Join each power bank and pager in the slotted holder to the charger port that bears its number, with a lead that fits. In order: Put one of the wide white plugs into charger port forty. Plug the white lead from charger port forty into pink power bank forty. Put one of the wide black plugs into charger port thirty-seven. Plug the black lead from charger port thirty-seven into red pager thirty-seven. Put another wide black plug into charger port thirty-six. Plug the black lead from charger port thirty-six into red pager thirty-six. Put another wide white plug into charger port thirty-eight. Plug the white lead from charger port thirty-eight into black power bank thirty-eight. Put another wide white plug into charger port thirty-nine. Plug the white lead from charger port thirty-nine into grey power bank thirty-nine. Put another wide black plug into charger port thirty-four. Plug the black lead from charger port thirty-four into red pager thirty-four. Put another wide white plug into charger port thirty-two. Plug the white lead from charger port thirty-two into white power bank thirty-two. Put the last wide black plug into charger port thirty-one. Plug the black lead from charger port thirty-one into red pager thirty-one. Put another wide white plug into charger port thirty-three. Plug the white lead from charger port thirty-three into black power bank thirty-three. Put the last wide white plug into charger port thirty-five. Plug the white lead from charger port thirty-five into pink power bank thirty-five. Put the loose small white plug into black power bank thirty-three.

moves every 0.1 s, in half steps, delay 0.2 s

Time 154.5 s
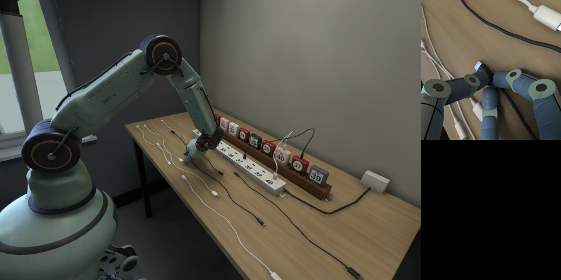C528 R481634453457571556543571444005t500489647i509504646m490504646e468515399

Rt500505500i501502501m500502501
Rt500504498i497501499m504501498
Rt500508496i492498496m509498496
hold
hold
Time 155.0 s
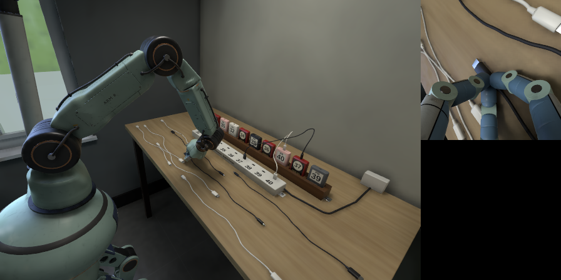C528 R481634453457571556543571444001t500492647i508502646m491502646e468515399

hold
R499500501
R499492501
R499484501
R500478500
R500470500
R501460499
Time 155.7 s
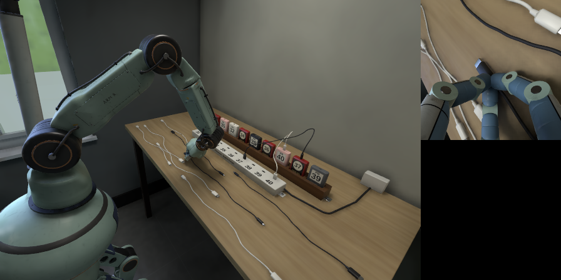C528 R481632453457571556543571444000t500493647i507503646m493503647e467514399

R500452500
R500448500
R499466499
R500488500
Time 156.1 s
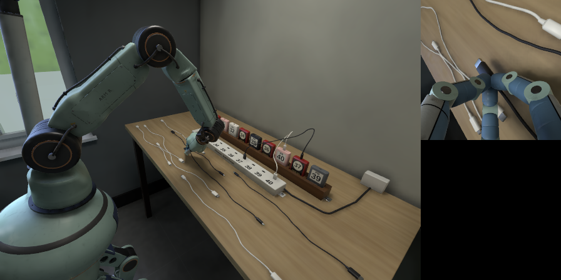C528 R481624453457571556543571444000t500493647i507504646m493503647e463508397

hold
R500500500
hold
R501488501e500490500
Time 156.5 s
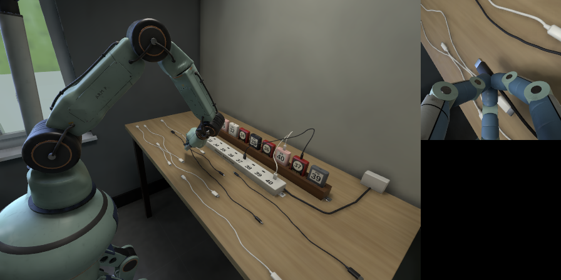C528 R481620453457571556543571444000t500493647i507504646m493503647e461506396

R504472504501500499500e504470501
R506458503e509452503
R506460503e514448506
R500474500e514460506
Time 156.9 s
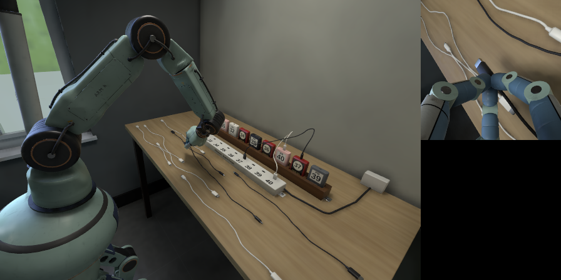C528 R481615454458571557543571444000t500493647i507504646m493503647e462500396

R493492496499500501500e510480504
hold
R494502494
hold
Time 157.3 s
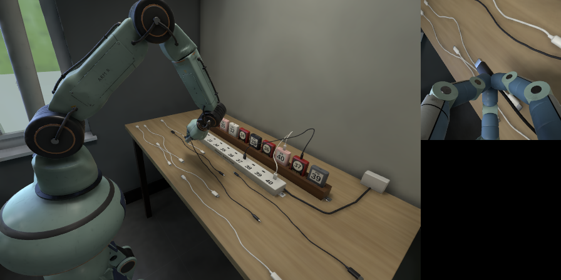C528 R482610454457571556543571444000t500493647i507504646m493503647e464494397

hold
hold
hold
R504496496496492487500
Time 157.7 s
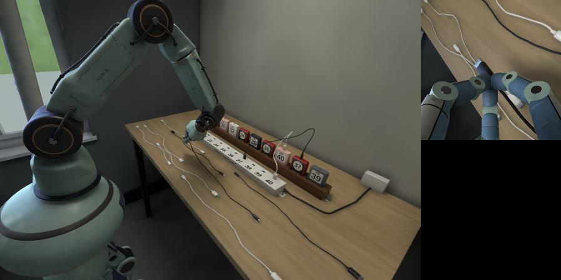C528 R481611453457571556543571444000t500493647i507504646m493503647e464494397

R508492489494484475500
R510488487493480470500
R510488487491478469500
R510490487491478469500
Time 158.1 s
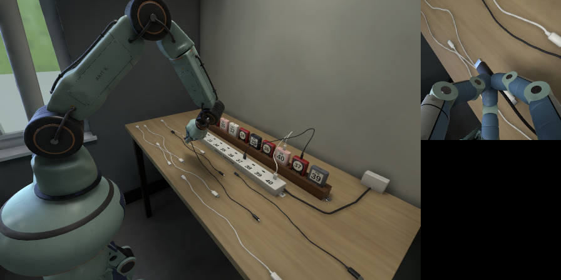C528 R482610452461576552552565445000t500493647i507504646m493503647e461492396

R511490486493478470500
R511490486493478470500
R511490489493478470500
R513490490493476470500
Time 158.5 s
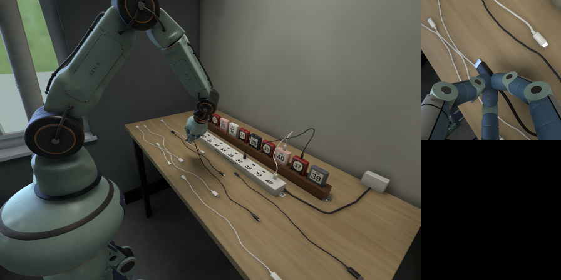C528 R485608449472586542574548452000t500493647i507504646m493503647e455487395

R517490491493476470500
R518490493493478470500
R521490493494478472500
R523492494494476472500
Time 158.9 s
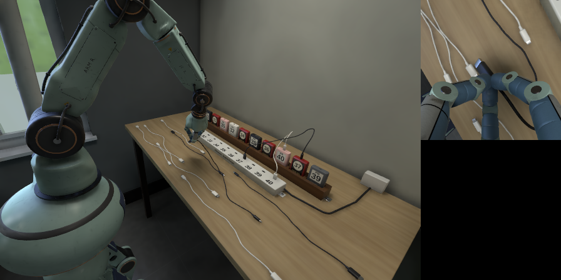C528 R488606446485593533590527465000t500493647i507504646m493503647e449482395

R524490496496476470500
R525490497496476470500
R527490496494476472500
R530490498493476470500
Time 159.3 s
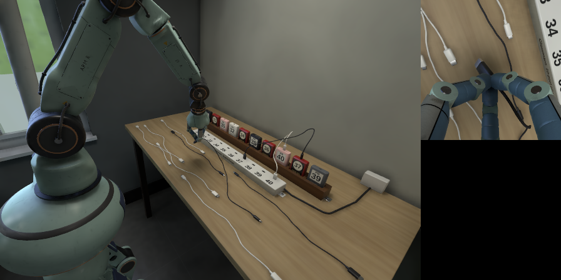C528 R493604445500596528598505481000t500493647i507504646m493503647e445480394

R531492500494476472500
R533492498494476472500
R534490497496476470500
R534490500496476470500
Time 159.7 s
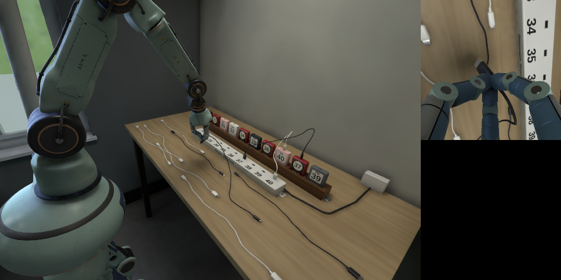C528 R501602444518595525598481502000t500493647i507504646m493503647e442478393

R537492500494476472500
R541494501496476473500
R545496502496474473500
R547500504494474472500
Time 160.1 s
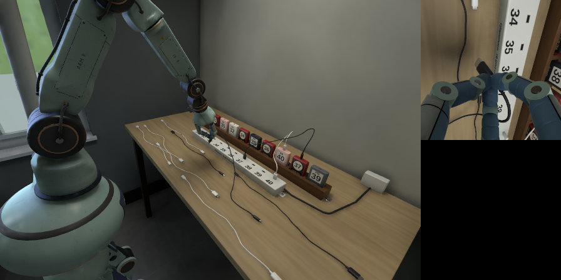C528 R508600444531591526591464518000t500493647i507504646m493503647e442478393

R552508507494474472500
R562522514496476473500
R571536519496476476500
R577554525496480482500
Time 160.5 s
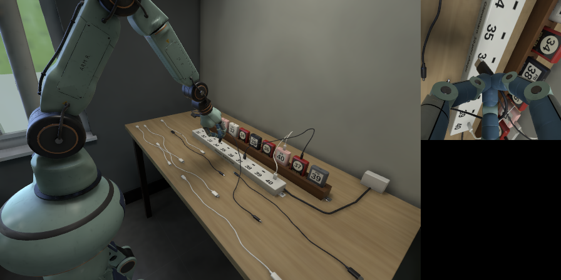C528 R520601446545584531575446538000t500493647i507504646m493503647e448482396

R571560528497486489500
R544542518
R516514504
R501500499501500499500
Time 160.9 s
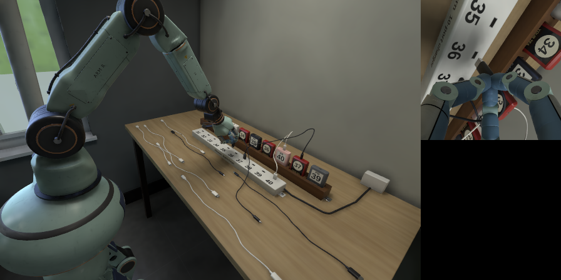C528 R534611451550580535563440549000t500493647i507504646m493503647e458492401

hold
hold
R506506500500504497500
R507514496499506493500
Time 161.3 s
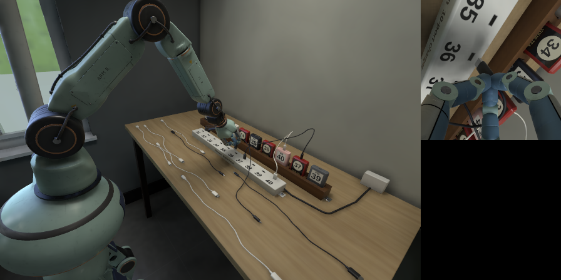C528 R536612451550579535562439549000t500493647i507504646m493503647e460494402

R504516496500506494500
R501510499
R500506500
hold
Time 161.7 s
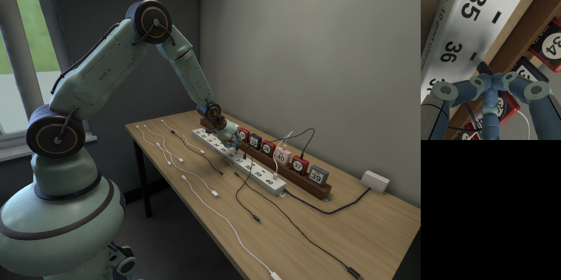C528 R537615451554578533561437547000t500493647i507504646m493503647e461495403

hold
hold
R499502499
R499506499
R499506499
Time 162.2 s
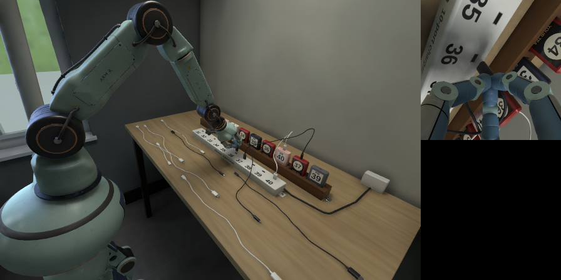C528 R537615451554577533562437547000t500493647i507504646m493503647e461496403

R500506500
R500506500
R500506500
hold
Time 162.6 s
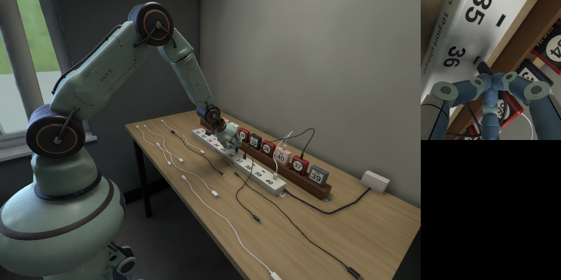C528 R537617451554577533562437547000t500493647i507504646m493503647e462496403

hold
hold
R500504500
R499506499
R497508497
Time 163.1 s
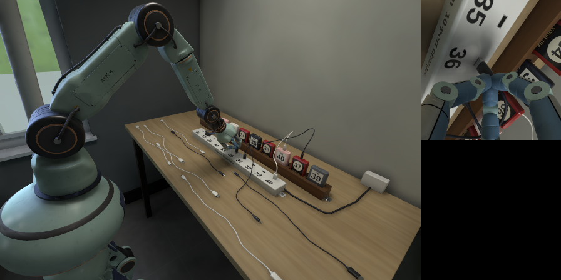C528 R537617451554577533562437547000t500493647i507504646m493503647e462497404

R497512497
R497518497
R497522497
R497524497
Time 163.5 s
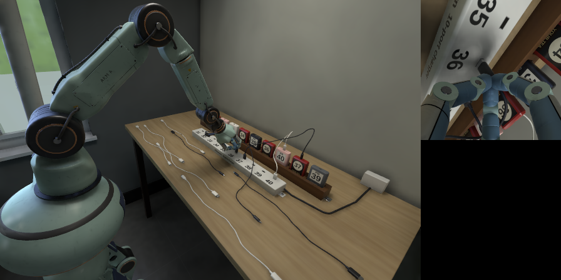C528 R536618450554577534561436547000t500494647i507505646m492505647e463497404

R500524497m509494495
R500522497
R499526499497500503500
R499524501
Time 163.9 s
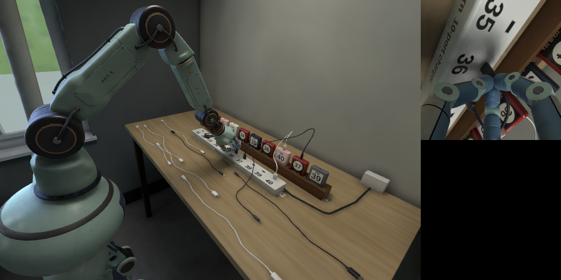C528 R536620450555576534561436547001t500495646i508507647m492507647e463498404

R499520501
R501520504
R504520504
R503516503
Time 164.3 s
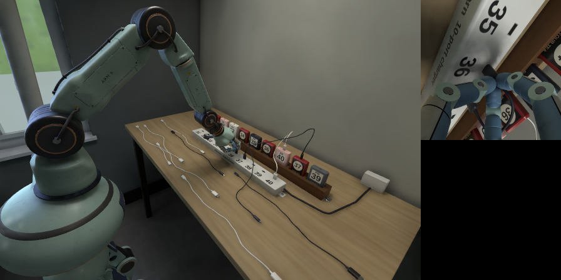C528 R536620450555576534560435547003t500498645i509509648m491509648e463499405

R503512500
R504504501
R504496501t500499500i493493496m507493496
R504494501
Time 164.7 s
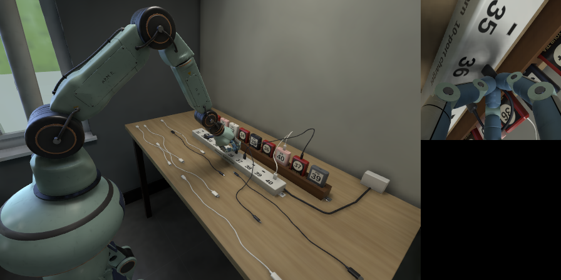C528 R536620450555577534561436547002t500498645i509508648m491508648e463498404

R504494501
Rt500504498i491495495m509494495
Ri491495495
hold
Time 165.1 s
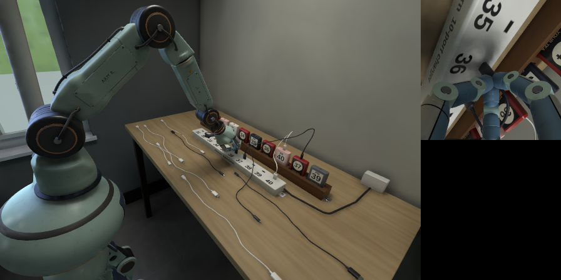C528 R536619450554577533561437547000t500495645i508505647m493505647e463498404

R500502500
hold
Rm508495495
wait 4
R500504497
hold
hold
hold
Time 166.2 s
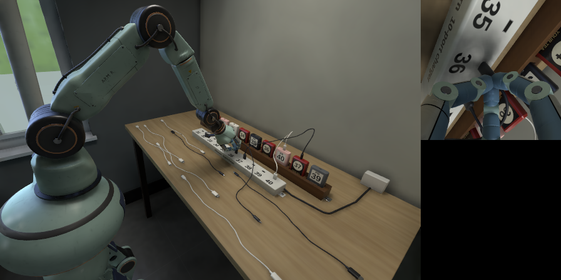C528 R536619450554577533561437547000t500495645i508505647m493505647e463498404

Rt500502499i493496496m506495496
Rt500496500i499499498m500499498
Rt500489501i505503499m494503499
Rt500488502i507504500m492504500
Rt500491501i508504500
Ri505503501
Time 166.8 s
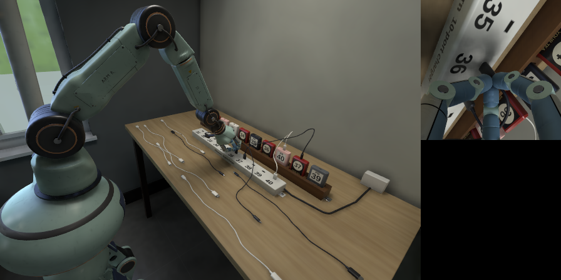C528 R536620450554577533562437547007t500488646i510506646m491506646e463498404

Ri502501500m498501500
hold
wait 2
R497498500
R496496499
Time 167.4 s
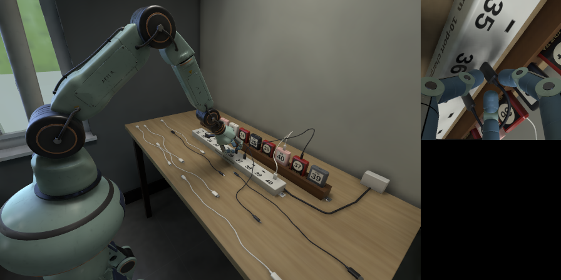C528 R537620450554577533562437547020t500482646i516509646m485509647e463498404

R493490496
R489482492
R482470487
R472460483
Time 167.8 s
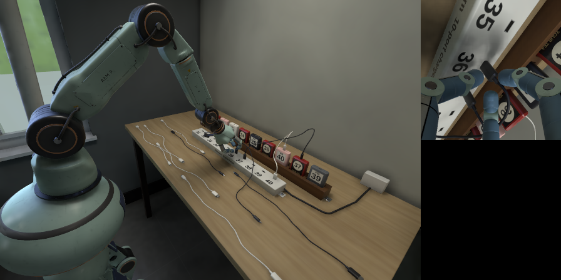C528 R535618449554577533562437547020t500482646i516509646m485509647e462497404

R469454480494494500500
R469454480487482499500
R473458479480472497500
R481468473476472499500
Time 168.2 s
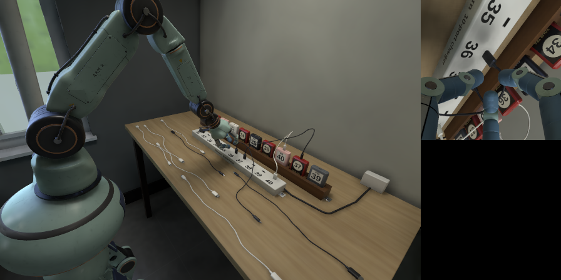C528 R529609446553578533559438551020t500482646i516509646m485509647e456489400

R490476468475474497500
R497486463473474499500
R503492460473476499500
R508496458470478499500
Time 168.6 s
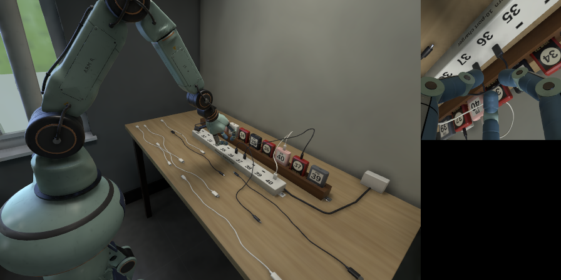C528 R525603439548583529546448572020t500482646i516509646m485509647e450483394

R511500455470478499500
R514502452470480499500
R515502453470480499500
R514504455469480500500
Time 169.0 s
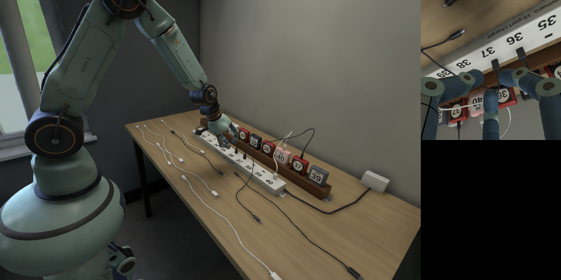C528 R527603428544588517529468590020t500482646i516509646m485509647e449482391

R512504456469480500500
R512504456469480500500
R512504456467480502500
R514506457467482502500
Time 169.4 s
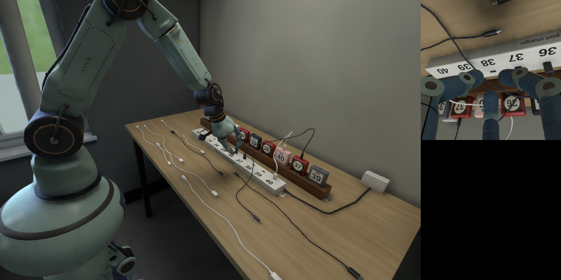C528 R530604418542591504514489598020t500482646i516509646m485509647e451482390

R514504457469482500500
R512504459470482502500
R510506459469482503500
R511506460469482503500
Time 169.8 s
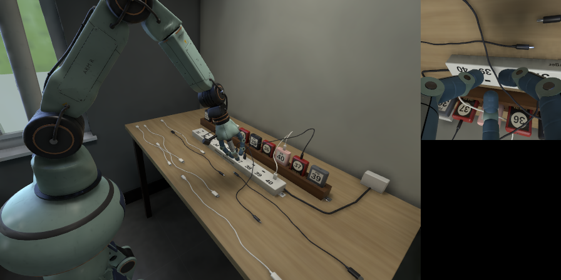C528 R532604409542590490502510600020t500482646i516509646m485509647e453483391

R512504462467482502500
R511506460467482502500
R510508459469484503500
R511508457468484504500
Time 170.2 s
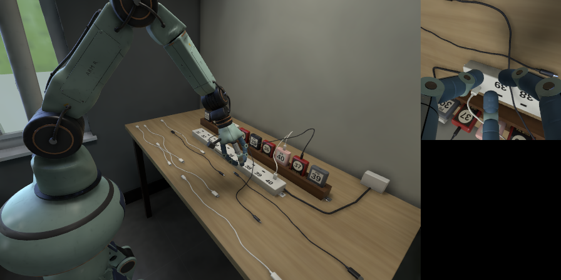C528 R535606399542587473486536592020t500482646i516509646m485509647e456486392

R512512456468484504500
R512516456468484507500
R514524455468486507500
R514534449466486509500
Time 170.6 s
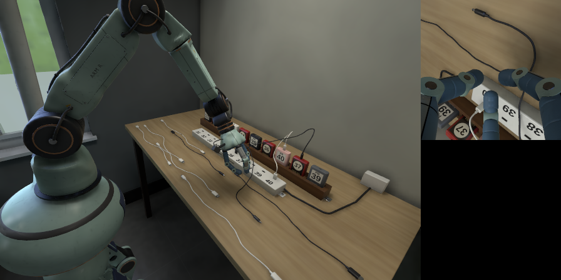C528 R537608389543580459474555579020t500482646i516509646m485509647e461490393

R517550443468488510500
R518566442472494512500
R514558452479496510500
R507530476
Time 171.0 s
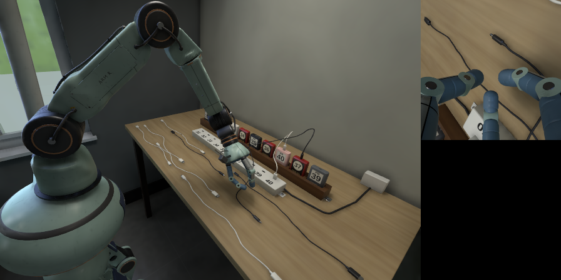C528 R540616378541573446464568564020t500482646i516509646m485509647e467497394

R500506494
hold
hold
hold
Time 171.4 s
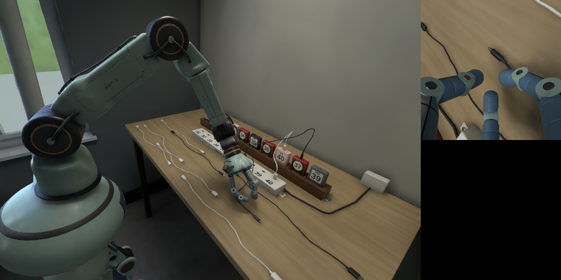C528 R542622373539571441461571559020t500482646i516509646m485509647e474504395

hold
R499498501
hold
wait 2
R508528466500498500500
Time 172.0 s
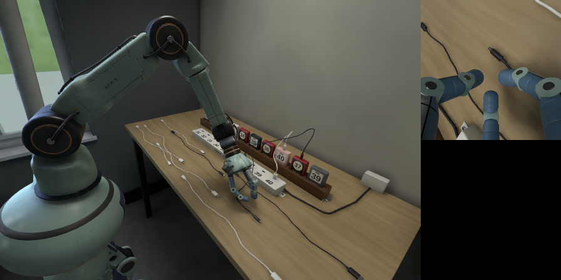C528 R542622374540571441461571559020t500482646i516509646m485509647e473504395

R515552436500496500500
R514548449
R506528480
R501516499
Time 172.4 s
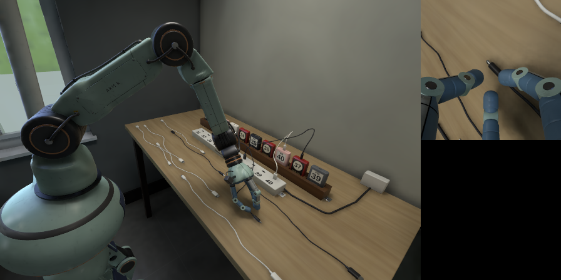C528 R544629365540571442460571558020t500482646i516509646m485509647e477507392

R500512500
R501508499
R503506497
R503504497
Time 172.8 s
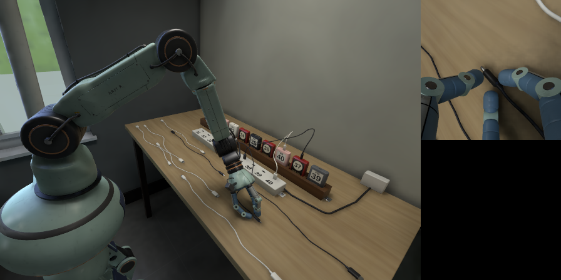C528 R544632364540571442460571558020t500482646i516509646m485509647e480511391

R503502497
R504500496
R503502494i500501501
R501504496
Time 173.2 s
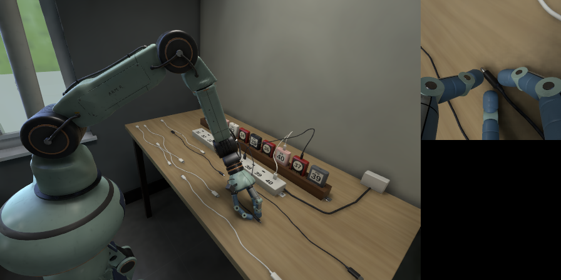C528 R545633364540571442460571558019t500482646i516509646m485508646e480511390

R501506499
hold
R501506499m499502501
Ri501503501m499503501
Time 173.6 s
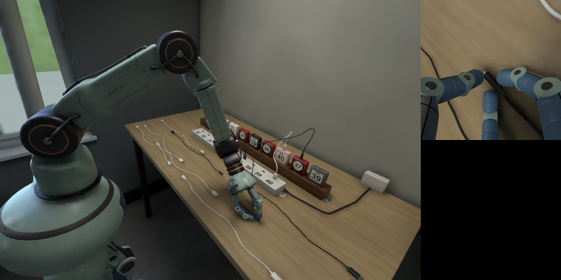C528 R545633363541571442460571558018t500482646i515507646m485507646e481512390

hold
Rt500505500i497501501m503500501
Ri496500501
R500506497t500505500i496500501m504499501
R499508499t500505500i496499500m504499500
Rt500505500i500502500m500502500
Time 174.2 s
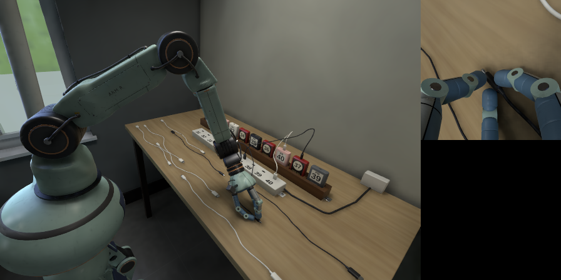C528 R545633363541571442460571558010t500487646i512505646m488505646e481512390

Rt500505500
Rt500505500
R501504499t500502499i496501499m505501499
Rt500507496i489496495m512496495
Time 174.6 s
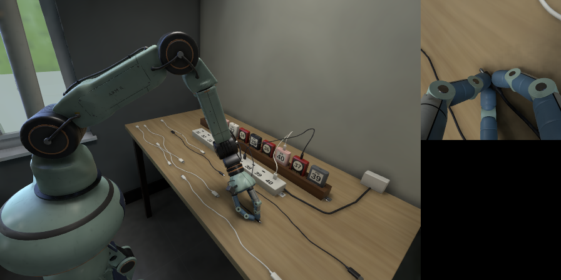C528 R545634363541571442460571558005t500492647i511504646m488504646e481512390

Rt500512492i482492490m518492490
Rt500513492i481492489m519492489
R500498500
R500492500
R500484500t500510494
R500478500i481492488m519492488
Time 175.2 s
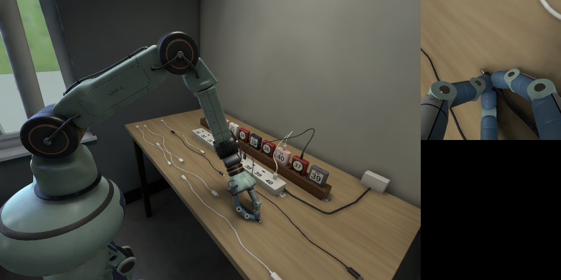C528 R545633363541571442460571558001t500495644i510503645m489503645e481512390

R500466500
R500458500
R499452499
R499452499
